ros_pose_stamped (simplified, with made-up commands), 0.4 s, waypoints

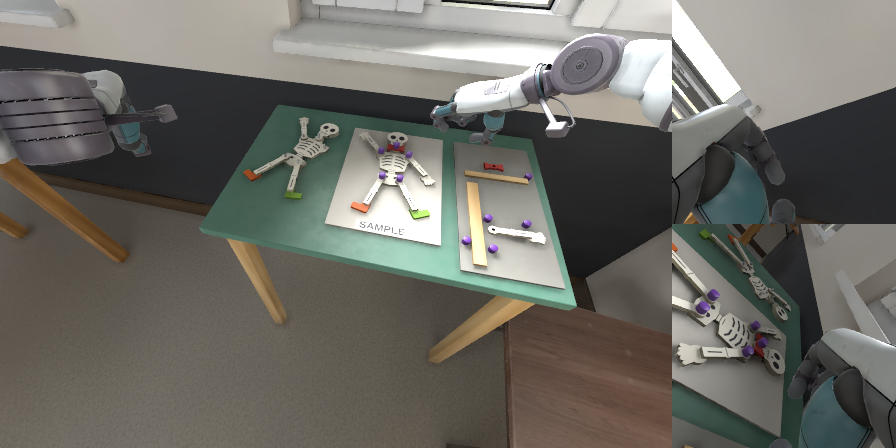R 813 -273 64, 33 -2 -94, 39 91 12, 30, tips 23 23 134, 24 93 136, 8 54 93. L 688 381 149, 36 22 -91, -78 -45 -42, 8, tips 25 -38 133, 26 -79 136, 9 -54 93. Base. Camera 253 1 473, 59 1 -81, 2 -100 0
right_pose: {position: {x: 0.8129, y: -0.2725, z: 0.0643}, orientation: {x: 0.207, y: 0.964, z: 0.028, w: 0.166}}
right_gripper: {position: 0.0299}
right_thumb: {thumb_x: 0.0235, thumb_y: 0.0234, thumb_z: 0.1341}
right_index: {index_x: 0.0243, index_y: 0.0929, index_z: 0.1357}
right_middle: {middle_x: 0.0084, middle_y: 0.0545, middle_z: 0.0931}
left_pose: {position: {x: 0.6883, y: 0.3811, z: 0.1493}, orientation: {x: -0.846, y: 0.488, z: -0.106, w: 0.189}}
left_gripper: {position: 0.0083}
left_thumb: {thumb_x: 0.0246, thumb_y: -0.0378, thumb_z: 0.1334}
left_index: {index_x: 0.0264, index_y: -0.0789, index_z: 0.1357}
left_middle: {middle_x: 0.0088, middle_y: -0.0542, middle_z: 0.0927}
base: {forward: 0.0000, left: 0.0000, turn_left: 0.000}

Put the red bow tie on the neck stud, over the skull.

right_pose: {position: {x: 0.7855, y: -0.3665, z: 0.0423}, orientation: {x: 0.105, y: 0.994, z: 0.001, w: 0.018}}
right_gripper: {position: 0.0310}
right_thumb: {thumb_x: 0.0235, thumb_y: 0.0232, thumb_z: 0.1341}
right_index: {index_x: 0.0241, index_y: 0.0932, index_z: 0.1363}
right_middle: {middle_x: 0.0084, middle_y: 0.0545, middle_z: 0.0932}
left_pose: {position: {x: 0.6879, y: 0.3814, z: 0.1486}, orientation: {x: -0.846, y: 0.487, z: -0.105, w: 0.189}}
left_gripper: {position: 0.0080}
left_thumb: {thumb_x: 0.0246, thumb_y: -0.0379, thumb_z: 0.1334}
left_middle: {middle_x: 0.0088, middle_y: -0.0542, middle_z: 0.0928}
base: {forward: -0.0001, left: 0.0000, turn_left: 0.000}
